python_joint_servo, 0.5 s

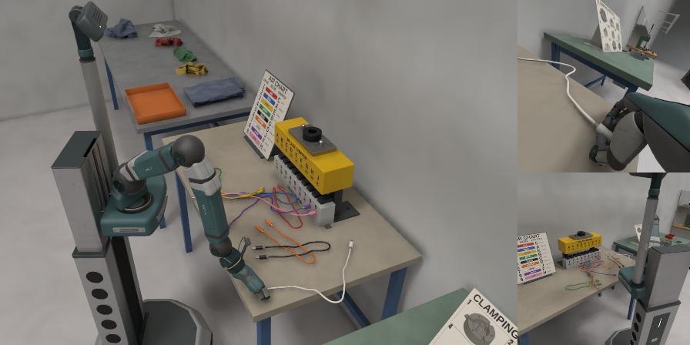R joints 30 49 122 -33 34, 521 -233 816, 32 21 -93, 55 -84 0, 7, tips 18 30 106, 18 62 108, 6 43 74. Torso joints 669. Base. Camera 516 -1315 2060, 0 83 -56, 100 0 -1
arm.servo_j([0.528, 0.854, 2.130, -0.581, 0.593])
arm.gripper.move(0.007)
arm.move_thumb(0.018, 0.030, 0.106)
arm.move_index(0.018, 0.062, 0.108)
arm.move_middle(0.006, 0.043, 0.074)
torso.move(0.669)
base.move(0.000, 0.000, 0.000)

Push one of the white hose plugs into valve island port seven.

arm.servo_j([0.527, 0.851, 2.123, -0.556, 0.555])
arm.gripper.move(0.000)
arm.move_thumb(0.019, 0.044, 0.099)
arm.move_index(0.021, 0.048, 0.101)
arm.move_middle(0.006, 0.043, 0.071)
